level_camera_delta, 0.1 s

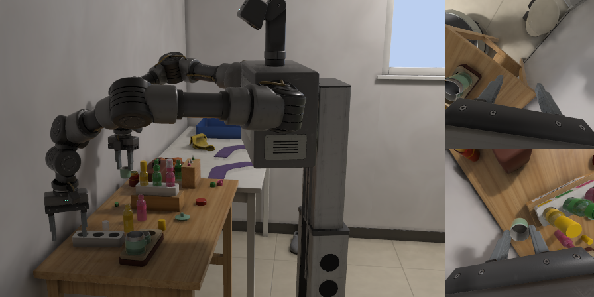R -382 577 1912, 0 100 0, 93 0 -37, 39. L -419 581 1293, 0 100 0, -95 0 -31, 68. Camera 733, 0 26 97, 100 0 0

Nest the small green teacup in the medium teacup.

R481499444500500500490 L500500500500500500500
